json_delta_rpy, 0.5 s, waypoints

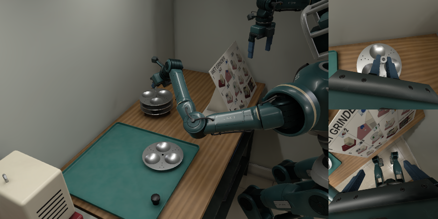R 352 -16 326, 0 0 -100, 0 -100 0, 110. L 676 328 156, 70 1 -71, 2 -100 0, 17. Base. Camera -335 999 809, 68 -48 -55, -60 -80 -5

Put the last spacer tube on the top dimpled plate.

{"right": {"position": {"x": -0.2, "y": 0.1, "z": 0.1}}, "left": {"position": {"x": 3.4, "y": 0.0, "z": -33.1}, "rotation": {"roll": 0.0, "pitch": -0.1, "yaw": 0.0}, "grip": 0.00}}
